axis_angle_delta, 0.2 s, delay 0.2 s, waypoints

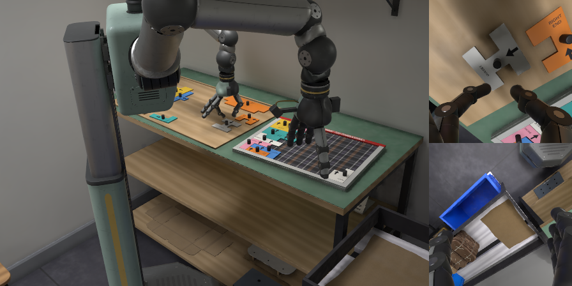R 382 -500 340, 0 0 -100, 0 100 0, 126, tips 0 -75 145, 23 74 147, 0 74 147, -23 74 147. L 370 320 75, 0 -1 -100, 99 -10 0, 25, tips 0 22 144, 23 -102 129, 0 -20 146, -23 -101 131. Base. Camera 13 -1349 873, 15 86 -48, 98 -20 -5

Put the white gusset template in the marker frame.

right position: 0.0 0.0 0.0; index: 0.0 0.0 0.0; middle: 0.0 0.0 0.0; ring: 0.0 0.0 0.0
left position: -0.9 2.1 -1.1; rotation: 0.03 -0.04 -1.00 9.0; gripper: 2.5; thumb: 0.0 0.0 0.0; index: 0.0 -0.1 0.0; middle: 0.0 -0.1 0.0; ring: 0.0 -0.2 -0.1
base: 0.0 0.0 0.0
